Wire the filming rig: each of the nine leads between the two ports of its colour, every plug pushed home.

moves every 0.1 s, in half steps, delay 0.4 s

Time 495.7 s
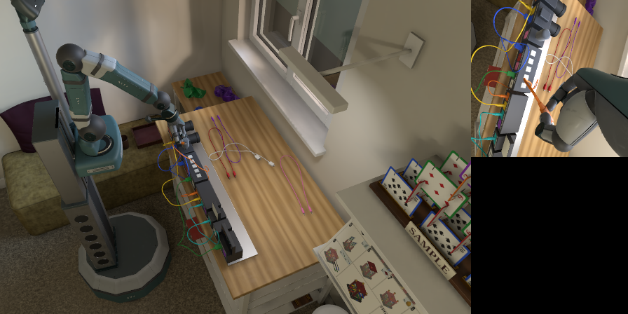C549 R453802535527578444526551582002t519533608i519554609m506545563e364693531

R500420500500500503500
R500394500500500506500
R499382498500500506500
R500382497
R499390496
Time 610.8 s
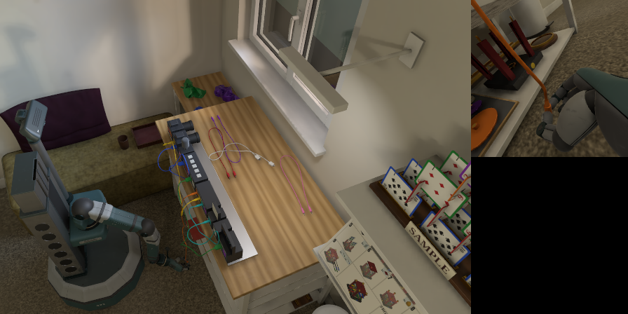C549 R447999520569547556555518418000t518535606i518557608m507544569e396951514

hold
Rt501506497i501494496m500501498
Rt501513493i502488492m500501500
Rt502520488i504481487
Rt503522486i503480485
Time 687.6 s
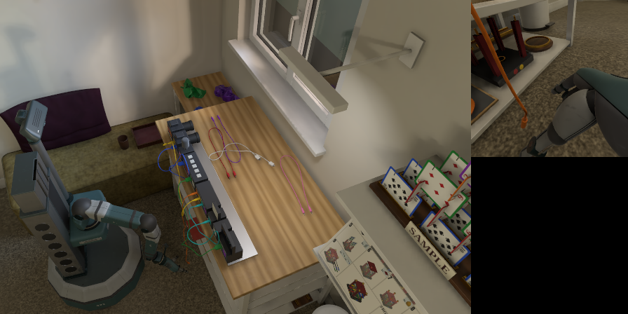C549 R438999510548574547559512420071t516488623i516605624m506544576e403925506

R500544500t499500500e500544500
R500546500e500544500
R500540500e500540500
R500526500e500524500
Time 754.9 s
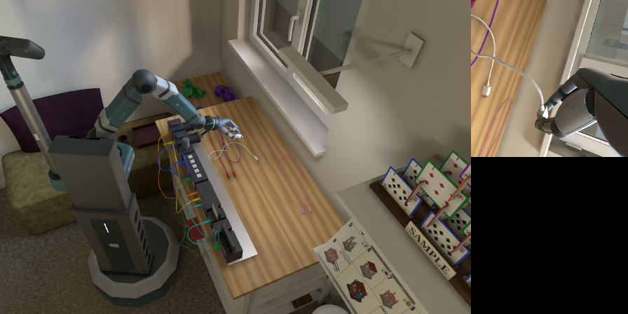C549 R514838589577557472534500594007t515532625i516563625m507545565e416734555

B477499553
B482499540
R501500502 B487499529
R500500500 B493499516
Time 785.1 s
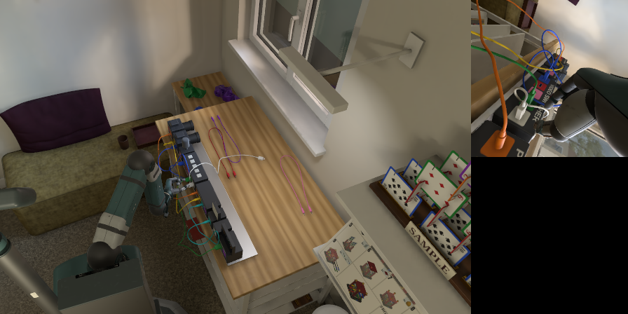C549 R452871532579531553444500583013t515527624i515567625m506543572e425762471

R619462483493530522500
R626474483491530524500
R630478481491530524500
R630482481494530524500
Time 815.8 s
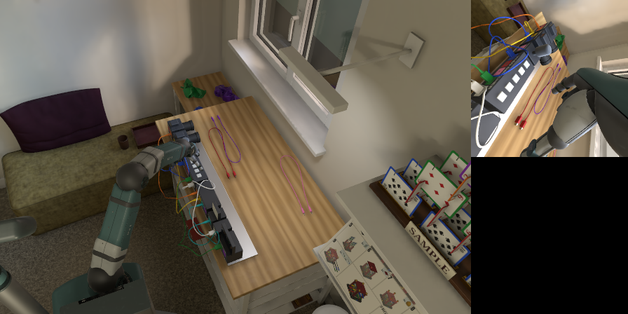C549 R474830535546589501479510597072t515488623i515605623m507543574e429737436

B548496420
R503502500 B547496422
R502500499 B546497425
B544497428
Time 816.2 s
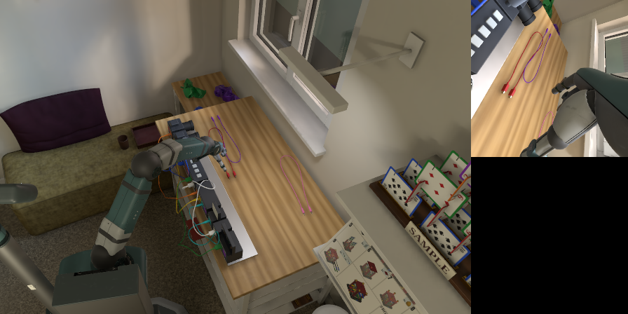C549 R505830536546589491501510600072t515488623i515605623m507543574e439737449

B540497432
B537497437
B533498446
B528498455
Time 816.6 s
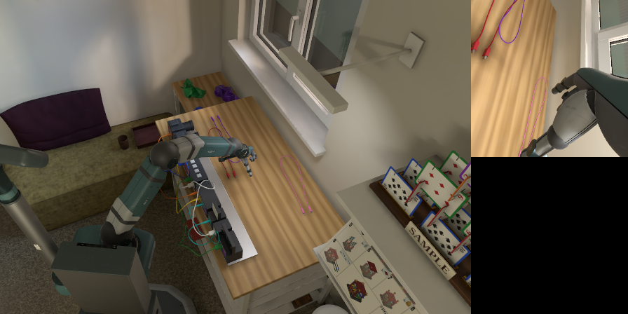C549 R538830529542589480525510596072t515488623i515605623m507543574e453737460

B523498462
R499498498 B517499472
B511499483
R497498503 B505499491
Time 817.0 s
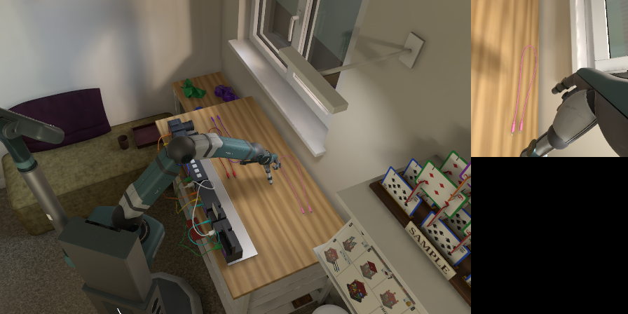C549 R560830518538589473542510590072t515488623i515605623m507543574e465737466

hold
hold
hold
hold
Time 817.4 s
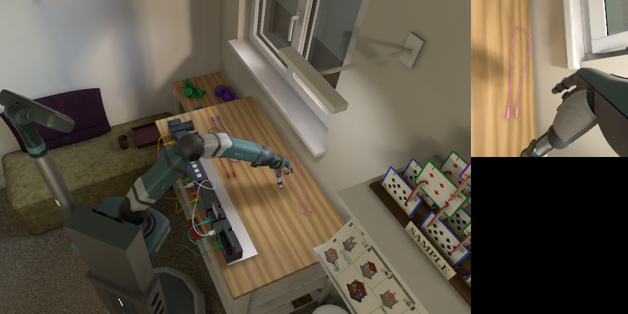C549 R572830511535589469551510585072t515488623i515605623m507543574e472737469

hold
hold
hold
hold
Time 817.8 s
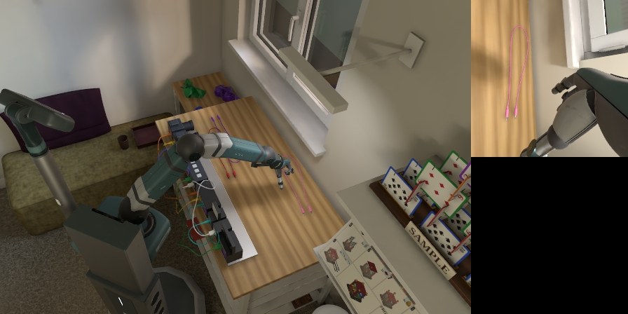C549 R573830511535589469551510585072t515488623i515605623m507543574e472737469

hold
hold
hold
hold
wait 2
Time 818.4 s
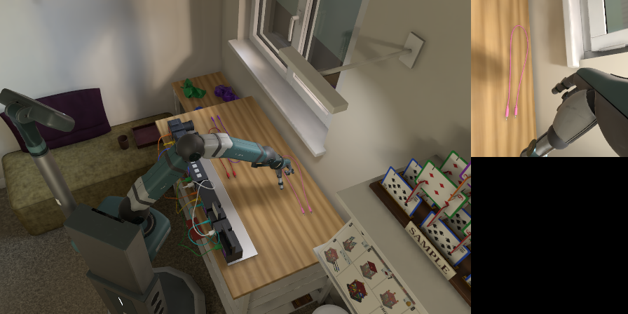C549 R573830511535589469551510585072t515488623i515605623m507543574e472737468

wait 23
R509516498501504502500t501506502i500494502
R520536493504508502500t501517501i500481497
R538564488508514503500t500517498
R549582486514522504500t500513495i500486491
R552588483519530507500t500510489i501488485
R551586482525538507500t501511485i501489487
R548582482529542509500t501512487i501490492
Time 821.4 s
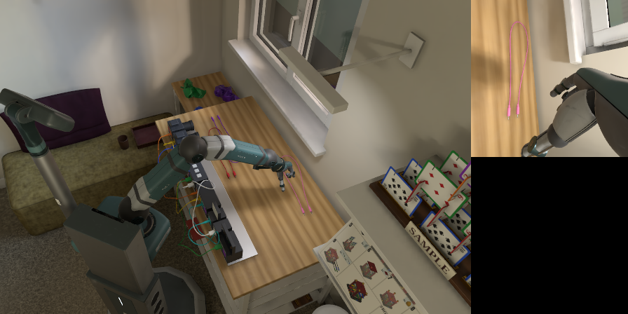C549 R576835510532590469555509583055t515498624i515592624m507543574e474739469

R546578483531544508500t501513492i501491498
R546580483527540506500t501510497i501495500
R546582483521532506500t500504499i500495500
R543582486514522504500i500497500
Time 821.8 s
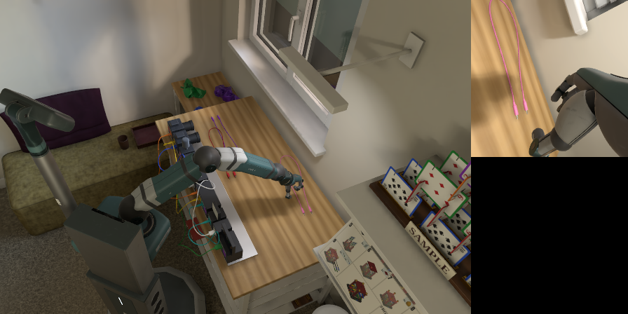C549 R586854506520595477573501568031t516514611i516576608m507543574e486753470

R542578487508514501500i500498500
R532560491504508499500t500502500
R520540493
R510518496502502499500t500501500i500498499m500500499
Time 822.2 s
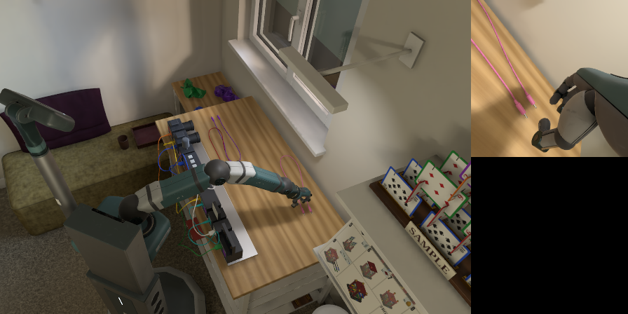C549 R596871504510599490589495546017t517524606i517568608m507543574e495770469

Rt501502500i500499500m499500500
Ri500498500
R499500498i500501500
Ri500501500
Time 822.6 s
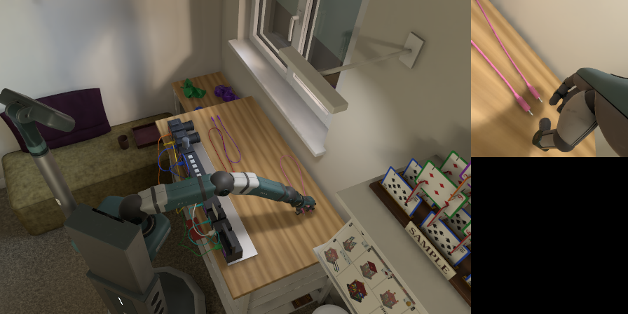C549 R602883502509599493591495541015t517525606i517567608m507543574e499786469

R498502501
R501508510504504502500
R500516518510510505500
R501526528514516507500
R499532533515518508500
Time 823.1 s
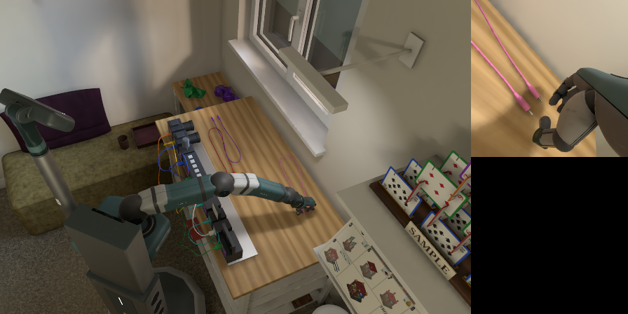C549 R602883502510599493591494540013t518527606i517567607m506543574e499787468

R498536525511512506500
R501532513507506502500
R501524504
R500516500
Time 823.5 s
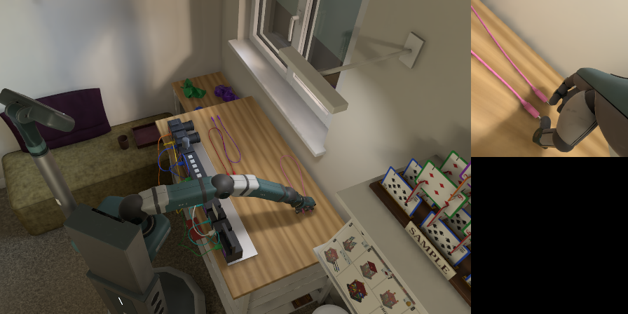C549 R602888507505600500595495532013t518527606i517567607m506543574e499792470

R500508500500500500500
hold
hold
Rt500505500i500496500
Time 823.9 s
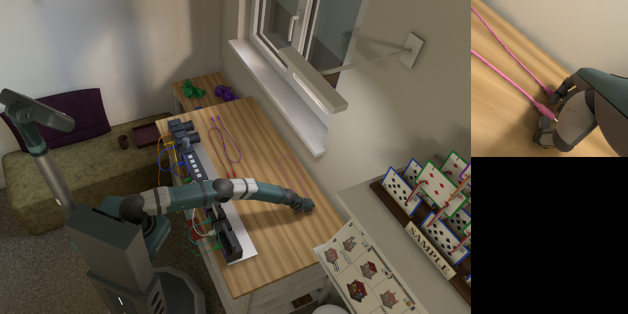C549 R602894509503600504596496528013t518527606i517567607m506543574e499801471

hold
Ri500496500
Ri500496501
Rt500501500i500496501
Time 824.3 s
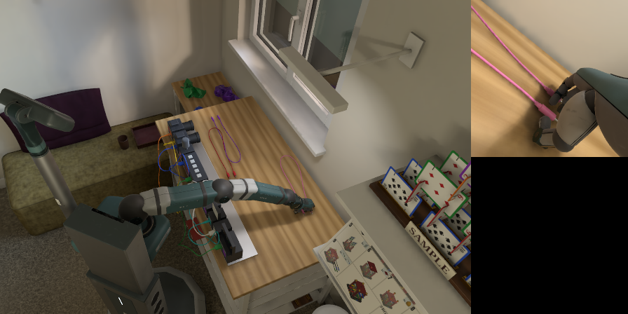C549 R602894509504600505596495527013t518527606i517567607m506543574e499802471

Rt500501500i501496500
Rt500502500i501495500
Rt500503500i501495500
Rt500503500i500495500
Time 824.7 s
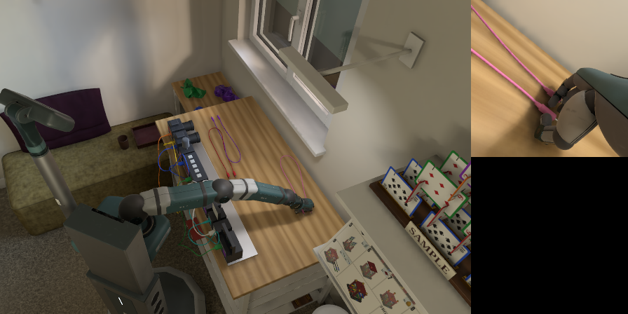C549 R602894509504600505596495527006t518532606i518562608m506543574e499802471

Rt500503500i500499500
Rt500500499i500498498
Rt501502498i501496497m501500497
hold
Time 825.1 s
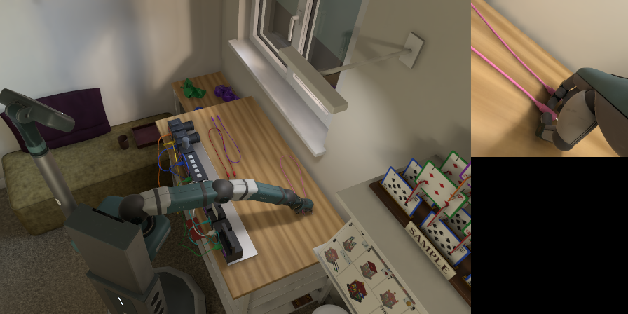C549 R602894509503600504596496527001t518534606i519557608m506543574e499802471

R500500500494494500500t501504498i501496498m500500497
R498500501489486499500m500500497
R500500503482476497500t500504499m500500497
R500500503476468497500i500496499m500500497
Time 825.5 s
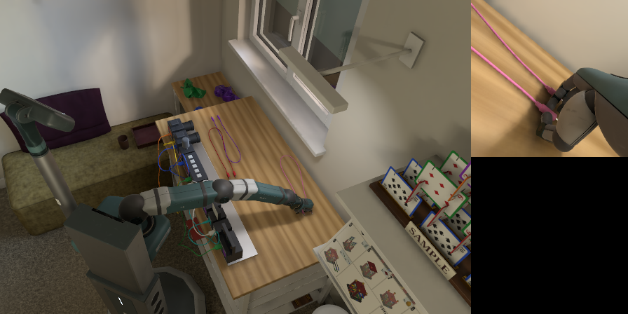C549 R602894509503600504596496527000t518534606i519556607m506543572e499802471

R500500503475466493500m500500497
R498500504477466489500
R498500504477466486500m500500497
R497502503477466483500
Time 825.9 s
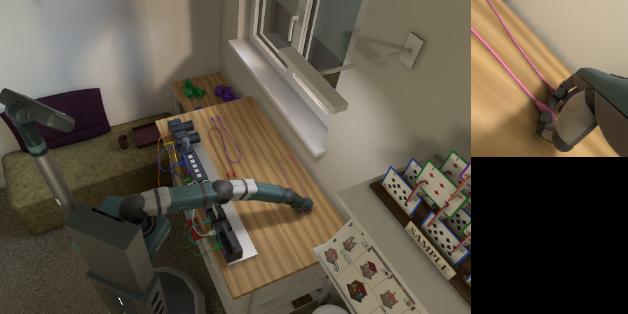C549 R602894509505600495592498540000t518535606i519556607m506543569e499804471

R497502503479468482500
R497502503480468480500i501495498m500501498
R497504500480470477500
R497504500480472475500
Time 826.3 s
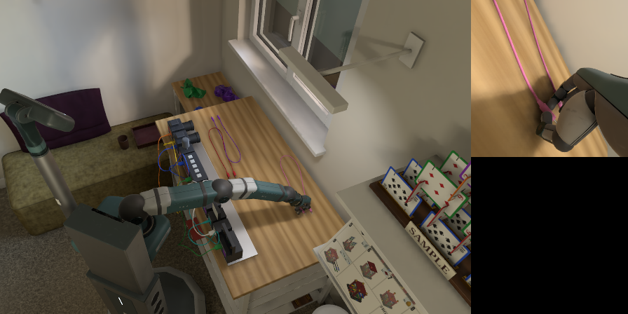C549 R602894509517596480578500563000t518535606i519555608m506544565e498804472

R497502500484478479500
R497502500488484486500
R499504498493492492500
hold
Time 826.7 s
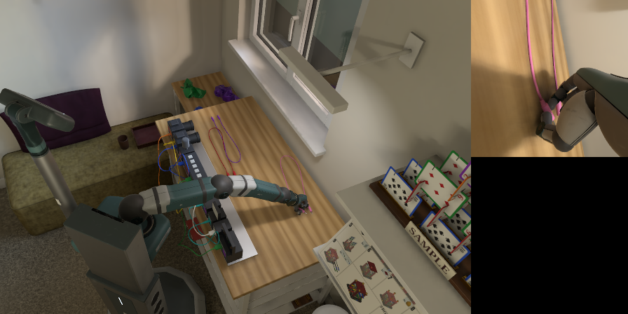C549 R602894509537588472561499579001t518534606i519556608m506544563e498799474

hold
Rt499506497i501494497
Rt500512493i502488492m500500502
Rt502519489i504483488m500500501
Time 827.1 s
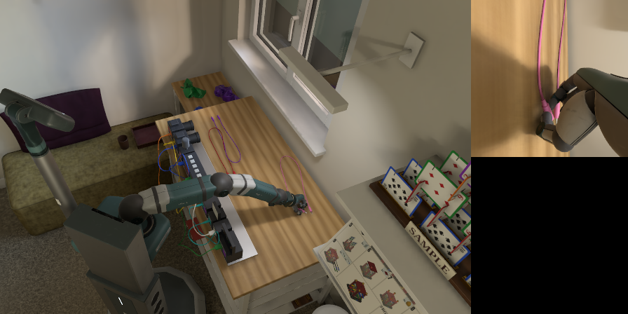C549 R602893510549582470553500585001t518534607i519556608m506544563e498796474

R500502500t502519488i503482487
R499498498t502519488i502481487m500500499
R500488500t503519488
R498474501500500500500
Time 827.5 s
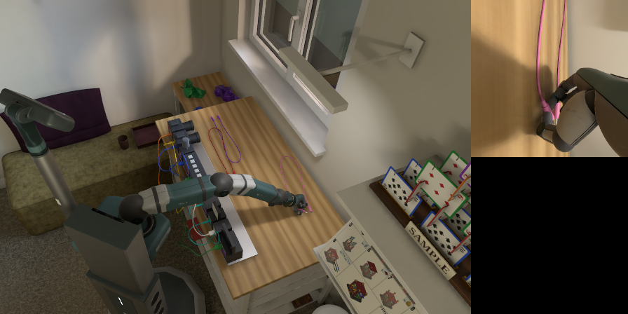C549 R602893510549582470553500585000t518535606i519556608m506544563e498796474

R491460505500498500500m500501499
R474450515498496501500
R454442530498494501500
R436434543498490501500
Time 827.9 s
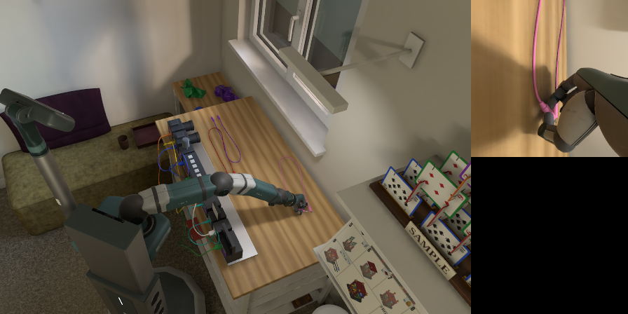C549 R602892509548582470553500585000t516536606i519555609m506544563e498795474

R422430550498488504500
R413432555497486505500
R410440558497484505500t505518490
R405450562497484503500
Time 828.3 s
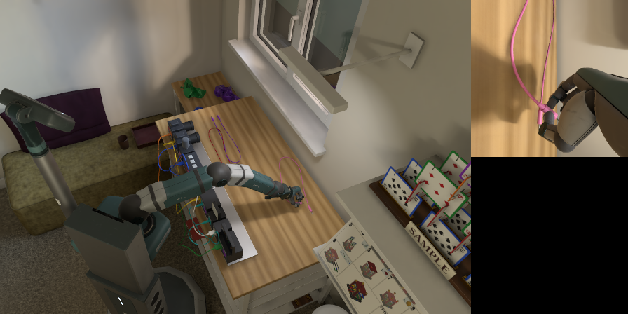C549 R595881514549582471550501587000t515536605i519555609m506545563e495782476

R402458565497482503500
R399464567497482503500
R398466569497480503500
R398468569497480503500
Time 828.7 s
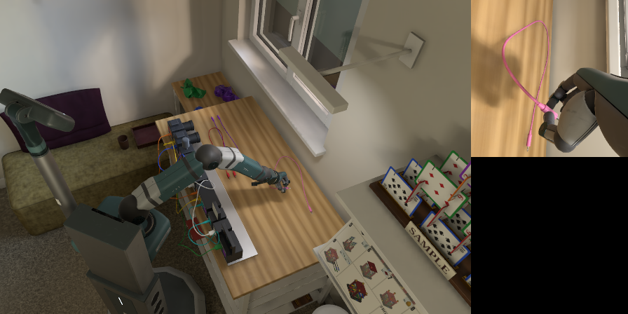C549 R576867526551583475540504592000t515536605i519555609m506545563e486762480

R398468569498480501500
R396468570498478501500
R396468570497478503500
R396468570497478503500
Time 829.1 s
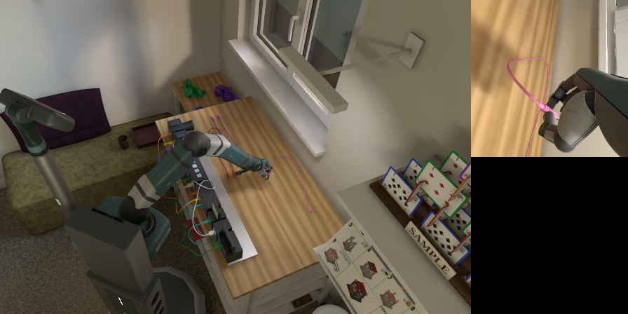C549 R555859540553583481526506596000t516536605i519555609m506545563e475749485

R398468569498478501500
R401470566498478501500
R410472561497480503500
R432478547498486501500
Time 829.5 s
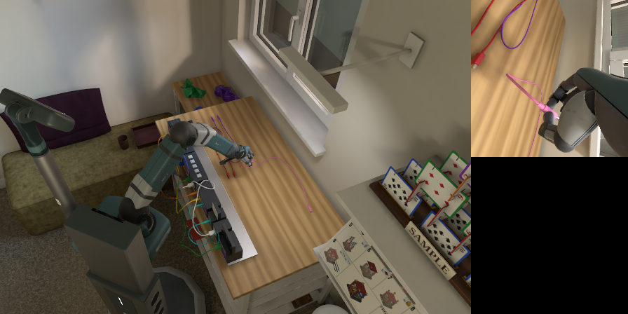C549 R533852555555583488510507599000t516536605i519555609m506545563e463741488

R453486531498490501500
R476494515t506518490i504482485
R491498508500498500500
hold
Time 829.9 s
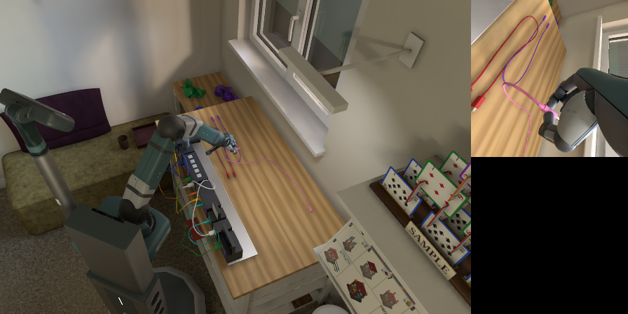C549 R514845568555583495494509599000t516536605i519555609m506545563e453736491

hold
hold
R482498492500500503500
R463496482497498505500
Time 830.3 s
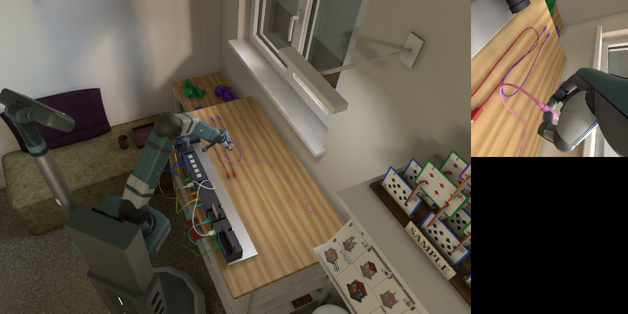C549 R509844571556583497491509599000t517536605i519555608m506545563e450735491

R433494469492494507500
R409492460491492511500
R392490453489492512500
R385490452488490513500
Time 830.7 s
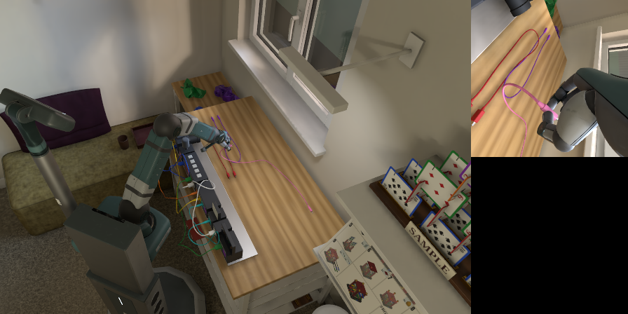C549 R508844571555584497491509599000t517536605i519555608m506545563e449734491

R381492450486488512500
R383496449486488512500
R381504450484488512500
R381512453482486513500
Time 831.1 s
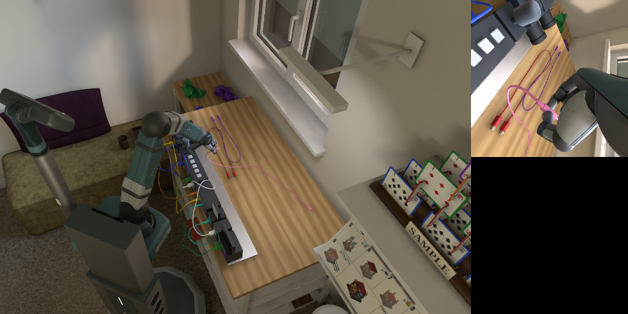C549 R486842561549587494484516597000t518536605i519555608m506545563e441727485

R384522456481486512500
R389534459481486512500
R403556471480486510500
R419576486483488507500t504518491
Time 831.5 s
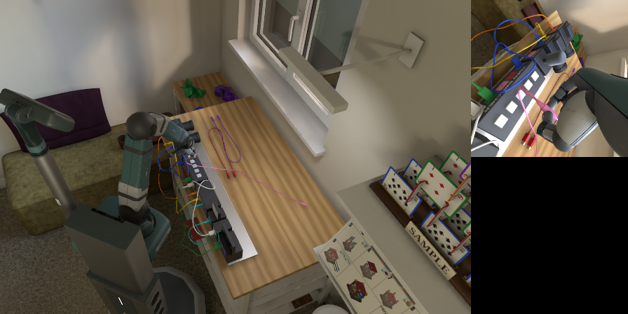C549 R465842551543590490475523594000t518536605i519555608m506545563e431721477

R442592503487492506500
R464598513490496504500
R488588516494500502500
R506574519498502501500
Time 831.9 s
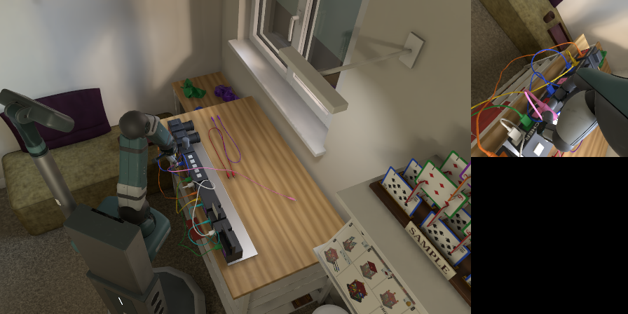C549 R441852541538591481462534586000t518536605i519555608m506545563e425720478

R517562520500504500500
R522554516500506500500
R519538513500506500500
R512524508
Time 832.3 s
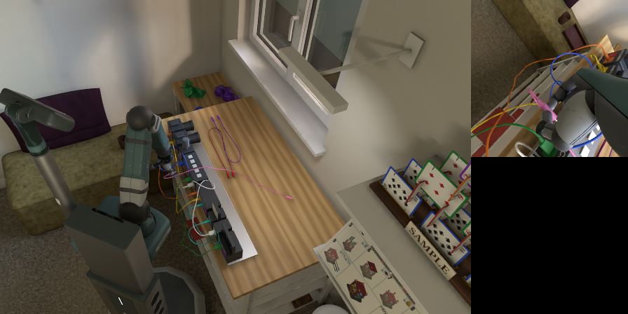C549 R435869543536590476459539583000t519536606i519554608m506545563e426731496

R505512503
hold
hold
hold
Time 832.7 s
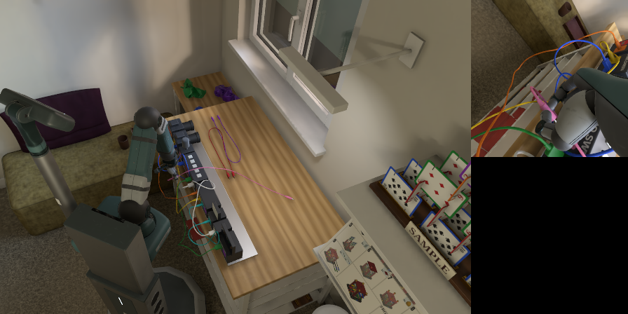C549 R439882547535590474462539584000t520536606i519554608m506545563e429740505

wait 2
R512500508487496501500
R522502516474490501500
R530504522470488502500t500518490
R533502522471488504500
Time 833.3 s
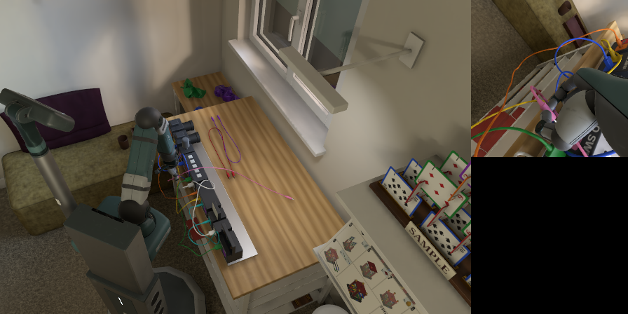C549 R440883547535590474462539584000t520536606i519554608m506545563e430741506

R526500514481494503500
R518500508
Rt500520488i504482487
R503500500
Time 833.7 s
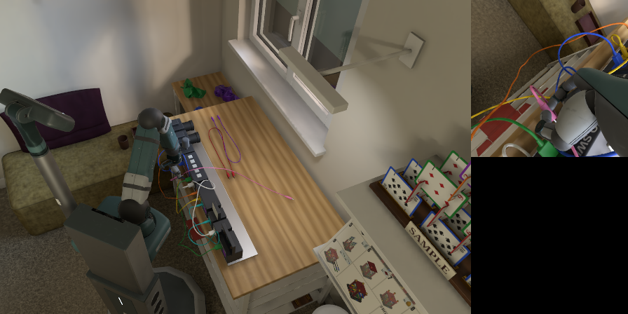C549 R444883550536586463457550575000t520536606i519554608m506545563e432745509

hold
hold
hold
hold
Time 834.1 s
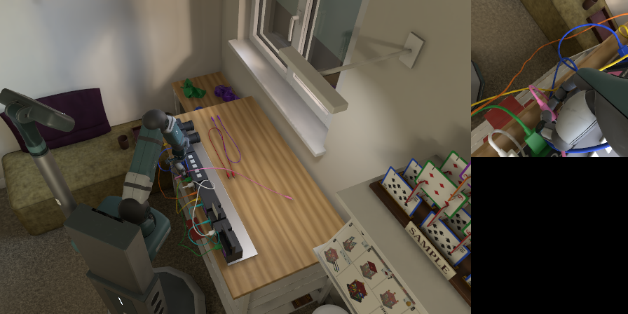C549 R448883552536583457455556569000t520536606i519555608m506545563e434748511

hold
hold
hold
hold
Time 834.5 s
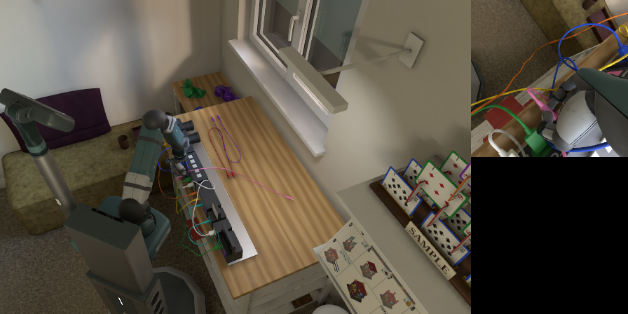C549 R448883551536583457455556570000t518536606i519555608m506545563e434748511

hold
hold
hold
hold
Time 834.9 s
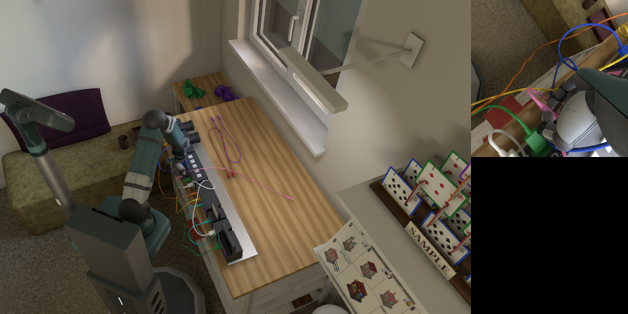C549 R448883551536583457455556570000t518536606i519555608m506545563e434748511

hold
hold
hold
hold
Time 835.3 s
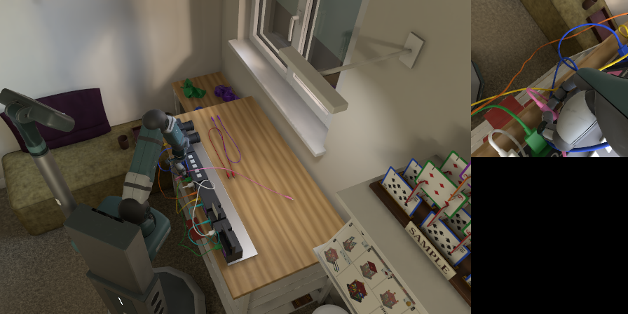C549 R448883551536583457455556570000t518536606i519555608m506545563e434748511

hold
hold
hold
hold
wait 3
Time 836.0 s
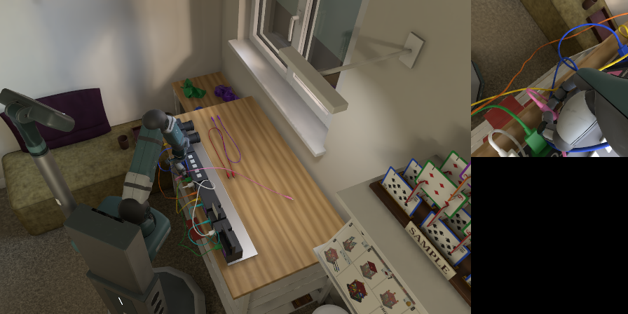C549 R448883551536583457455556570000t517536606i519555609m506545563e434748511

hold
hold
hold
hold
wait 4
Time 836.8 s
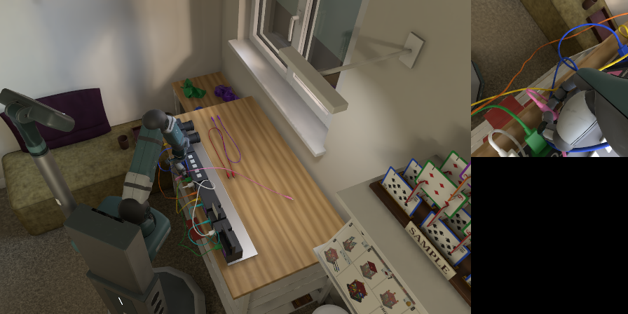C549 R448883551536583457455556570000t517536606i519555609m506545563e434748511

hold
hold
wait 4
R500498500510510499500
R500498500521520497500
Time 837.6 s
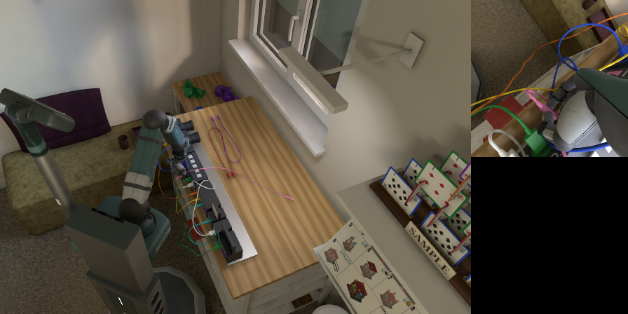C549 R448883551536583457455556570000t517536606i519555609m506545563e434748511

R502498499526524499500
R502498499523522499500
R501498502516514500500
hold
hold
